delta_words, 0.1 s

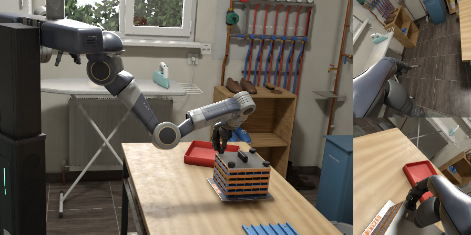R 203 600 1680, 0 100 0, -37 0 93, 18, tips 14 30 124, 24 62 124, 6 65 125, -10 41 57, -22 41 51. L -466 382 2099, 0 100 0, -67 0 -74, 96, tips 15 12 123, 21 -106 124, 4 -106 125, -13 -107 122, -28 -104 102. Base. Camera 746, 2 28 96, 100 -6 0

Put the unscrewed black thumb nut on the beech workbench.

R right 1 up 8 away 1 tipaway 0 close 15t498511497i499498500m500494498r500500500l500500499 L right 0 B500500500
